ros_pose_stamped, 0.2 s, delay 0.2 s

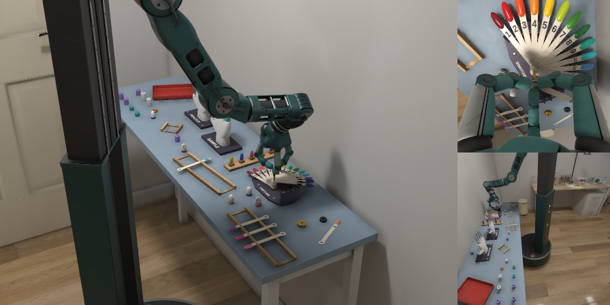R 358 232 857, 0 0 -100, 95 -30 0, 11, tips 0 -12 136, 13 8 137, -13 7 137. Base. Camera 444 -1397 1870, -12 85 -50, 99 13 -1
pose: {position: {x: 0.3578, y: 0.2317, z: 0.8568}, orientation: {x: -0.805, y: -0.593, z: 0.002, w: 0.000}}
gripper: {position: 0.0113}
thumb: {thumb_x: 0.0000, thumb_y: -0.0122, thumb_z: 0.1360}
index: {index_x: 0.0130, index_y: 0.0075, index_z: 0.1366}
middle: {middle_x: -0.0127, middle_y: 0.0073, middle_z: 0.1367}
base: {forward: 0.0000, left: 0.0000, turn_left: 0.000}

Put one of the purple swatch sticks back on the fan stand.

pose: {position: {x: 0.3565, y: 0.2322, z: 0.8457}, orientation: {x: -0.806, y: -0.592, z: 0.002, w: 0.000}}
gripper: {position: 0.0082}
thumb: {thumb_x: 0.0000, thumb_y: -0.0126, thumb_z: 0.1351}
index: {index_x: 0.0111, index_y: 0.0066, index_z: 0.1350}
middle: {middle_x: -0.0105, middle_y: 0.0062, middle_z: 0.1353}
base: {forward: -0.0002, left: 0.0000, turn_left: 0.000}
